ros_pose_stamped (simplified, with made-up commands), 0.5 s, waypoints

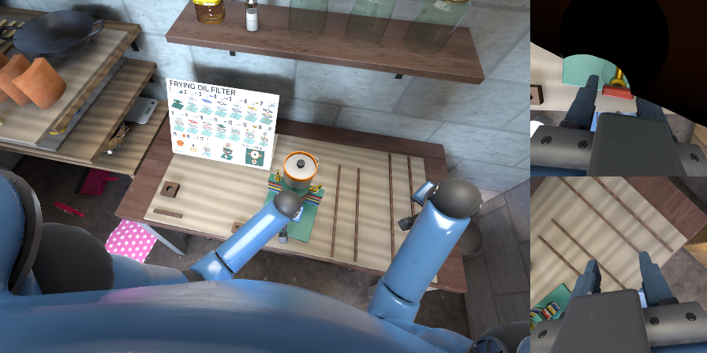R 439 -362 1111, 37 -29 -88, -62 -79 0, 50. L 423 -1 904, 25 -3 -97, -15 -99 -1, 50. Base. Camera 95 13 1733, 49 10 -87, 19 -98 0
right_pose: {position: {x: 0.4386, y: -0.3623, z: 1.1108}, orientation: {x: 0.917, y: -0.317, z: 0.231, w: 0.080}}
right_gripper: {position: 0.0502}
left_pose: {position: {x: 0.4232, y: -0.0006, z: 0.9035}, orientation: {x: 0.989, y: -0.074, z: 0.128, w: 0.006}}
left_gripper: {position: 0.0499}
base: {forward: 0.0000, left: 0.0000, turn_left: 0.000}

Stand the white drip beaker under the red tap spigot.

right_pose: {position: {x: 0.4389, y: -0.3623, z: 1.1106}, orientation: {x: 0.917, y: -0.316, z: 0.231, w: 0.080}}
left_pose: {position: {x: 0.4122, y: 0.0108, z: 0.9525}, orientation: {x: 0.989, y: -0.074, z: 0.128, w: 0.007}}
left_gripper: {position: 0.0498}
base: {forward: 0.0000, left: 0.0001, turn_left: 0.000}
